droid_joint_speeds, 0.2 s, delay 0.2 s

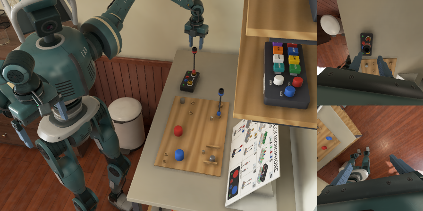R joints -8 131 42 110 -41 98 -138, 321 -265 534, 0 0 -100, 0 -100 0, 110. L joints 14 119 -59 85 -51 56 -119, 224 673 241, 0 1 -100, 99 12 0, 43. Torso joints 497. Base. Camera 931 -518 1152, -46 55 -69, 80 59 -6

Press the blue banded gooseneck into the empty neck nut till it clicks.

[0.00, 0.00, 0.00, 0.00, 0.00, 0.00, 0.00, 0.00, -0.56, -0.19, 0.95, 0.10, -0.35, 0.15, 0.77, 0.60, 0.000, 0.000, 0.000, 0.00]
